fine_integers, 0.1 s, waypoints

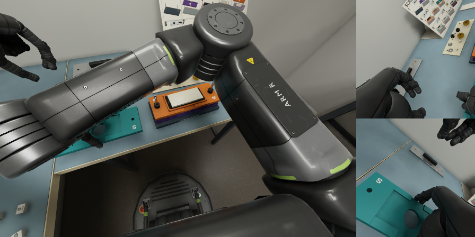R 366 178 63, 1 1 -100, 99 13 1, 89, tips 15 -3 124, 23 100 126, 6 100 125, -10 42 57, -22 42 51. L 466 243 202, -1 0 -100, -90 44 0, 27, tips 15 -26 124, 23 -68 125, 6 -68 126, -10 -40 66, -21 -39 59. Base. Camera 179 -13 400, 47 -14 -87, -20 -98 5
36569,17767,6273,20664,23656,163,8852,1481,-315,12447,2317,10030,12607,605,10044,12541,-1022,4195,5655,-2174,4178,5106,46601,24295,20160,16586,-26610,-29,2708,1459,-2567,12437,2348,-6767,12542,622,-6783,12557,-1015,-4000,6582,-2124,-3899,5920,0,0,0

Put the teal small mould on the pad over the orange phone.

37024,16686,12260,20659,23665,150,7343,1584,2311,12452,2254,8910,12884,565,8790,12518,-953,4136,5708,-2108,4096,5199,46527,24330,20161,16594,-26612,-57,2749,1473,-2559,12439,2348,-6812,12540,619,-6793,12557,-1022,-3990,6583,-2148,-3877,5878,19,4,4
